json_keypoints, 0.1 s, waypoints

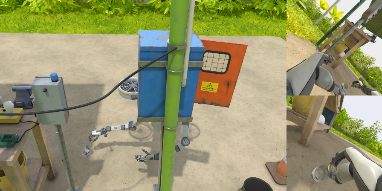R -7 -731 197, 18 -45 -88, -4 -89 45, 18, tips 15 29 124, 24 61 125, 7 63 125, -10 43 56, -22 42 51. L 263 -238 300, -56 -83 1, -82 55 -14, 96, tips 15 10 124, 21 -103 125, 4 -103 125, -12 -103 121, -28 -102 103. Camera 1777 -324 2029, -82 5 -57, 4 100 3
{"right": {"points": [-28.1, -677.2, 301.8, -5.8, -714.0, 188.2, -7.4, -747.7, 205.1], "thumb": [15.2, 29.2, 124.4], "index": [23.9, 61.1, 125.4], "middle": [6.9, 62.7, 125.3], "ring": [-10.0, 42.8, 55.6], "little": [-22.1, 41.9, 51.0]}, "left": {"points": [330.3, -138.8, 298.9, 215.5, -206.1, 292.3, 310.7, -270.3, 308.5], "thumb": [15.1, 9.5, 123.8], "index": [21.1, -103.0, 125.1], "middle": [4.2, -103.4, 125.1], "ring": [-12.3, -103.5, 121.4], "little": [-27.9, -102.0, 103.4]}}

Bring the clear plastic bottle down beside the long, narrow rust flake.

{"right": {"points": [-38.6, -663.3, 303.9, -16.5, -706.5, 193.5, -17.5, -727.5, 204.0], "thumb": [18.3, 50.3, 117.9], "index": [21.6, 50.9, 122.0], "middle": [6.3, 52.7, 121.2], "ring": [-10.1, 43.0, 55.2], "little": [-21.3, 41.2, 50.9]}, "left": {"points": [330.1, -138.8, 299.2, 215.3, -206.0, 291.4, 310.5, -270.3, 307.8], "thumb": [15.3, 9.6, 123.5], "index": [21.1, -103.3, 124.7], "middle": [4.2, -103.6, 125.0], "ring": [-12.3, -103.3, 121.7]}}
